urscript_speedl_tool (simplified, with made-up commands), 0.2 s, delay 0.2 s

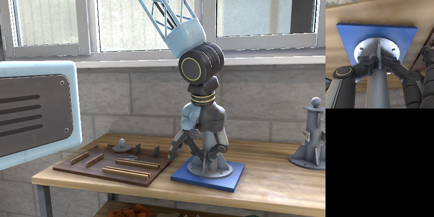R 116 265 701, 9 94 33, -90 -6 43, 0, tips 0 -12 175, 30 95 177, 0 10 177, -30 94 177. Camera 340, 0 18 98, 100 2 0

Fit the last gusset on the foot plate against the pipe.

speedl(in_tool([-0.003, 0.000, 0.001, 0.00, 0.00, 0.00]), a=5)
rq_move(255)
set_thumb([0.000, 0.000, 0.000])
set_index([0.000, 0.000, 0.000])
set_middle([0.000, 0.000, 0.000])
set_ring([0.000, 0.000, 0.000])
